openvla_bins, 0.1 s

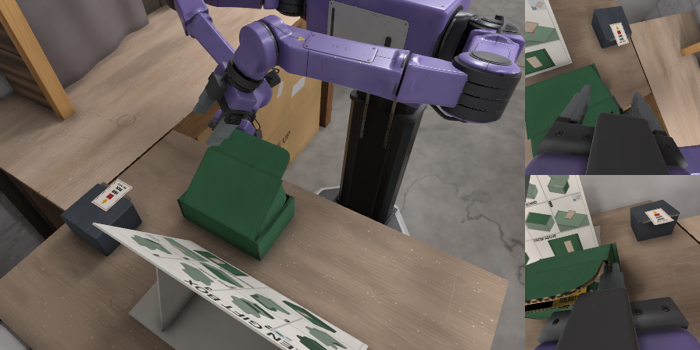R -119 -28 892, -49 85 -18, -82 -37 44, 2. L -109 -103 775, -55 56 62, -37 -83 42, 73. Camera 737, -6 -66 -75

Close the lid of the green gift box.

128 128 128 128 128 128 0 123 145 129 136 138 132 233
